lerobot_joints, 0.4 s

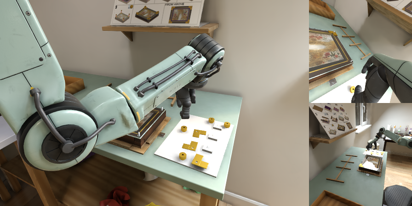R joints 0 3 104 31 -84 -52, 526 117 80, -1 2 -100, 57 82 1, 28, tips 22 24 129, 22 89 130, 8 52 90, -14 48 79. Torso joints 740. Base. Camera 114 -280 411, 53 71 -46, 79 -61 -3
{"j1.pos": -0.2, "j2.pos": 2.5, "j3.pos": 103.5, "j4.pos": 30.6, "j5.pos": -84.0, "j6.pos": -51.7, "grip.pos": 24, "thumb_x.pos": 22.1, "thumb_y.pos": 23.7, "thumb_z.pos": 129.0, "index_x.pos": 22.0, "index_y.pos": 88.6, "index_z.pos": 130.2, "middle_x.pos": 8.2, "middle_y.pos": 52.1, "middle_z.pos": 89.6, "ring_x.pos": -13.9, "ring_y.pos": 48.2, "ring_z.pos": 79.2, "t1.pos": 740.0, "forward.pos": 0.0, "left.pos": 0.0, "turn_left.pos": 0.0}

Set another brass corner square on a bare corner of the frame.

{"j1.pos": 9.0, "j2.pos": 3.0, "j3.pos": 103.1, "j4.pos": 25.7, "j5.pos": -79.4, "j6.pos": -43.7, "grip.pos": 24, "thumb_x.pos": 22.2, "thumb_y.pos": 24.0, "thumb_z.pos": 128.9, "index_x.pos": 22.0, "index_y.pos": 88.0, "index_z.pos": 130.2, "middle_x.pos": 8.2, "middle_y.pos": 52.1, "middle_z.pos": 89.7, "ring_x.pos": -13.9, "ring_y.pos": 48.8, "ring_z.pos": 78.8, "t1.pos": 740.0, "forward.pos": 0.0, "left.pos": 0.0, "turn_left.pos": 0.0}
